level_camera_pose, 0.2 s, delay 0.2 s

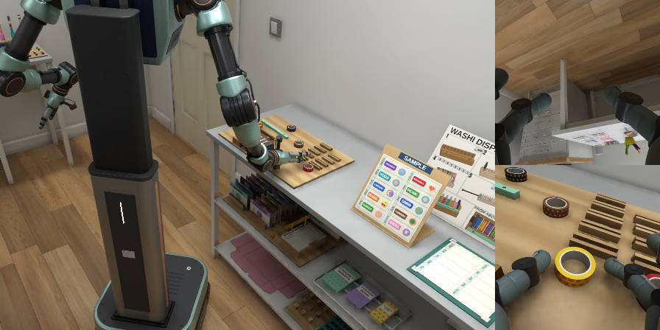R 211 902 1473, 57 34 75, 82 -21 -53, 68, tips 0 -34 145, 12 71 147, -12 33 146. L -792 837 1557, -52 84 -15, 13 -9 -99, 68, tips 0 34 145, 12 -71 147, -12 -32 147. Base. Camera 943, 2 55 84, 100 -4 0
R553726618557534575582479447068t500500500i500500500m500500500 L302709639448584485513491401068t500500500i500500500m500500500 B500500500

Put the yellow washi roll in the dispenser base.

R553728618557534575582479447068 L302709639448584485513491401069
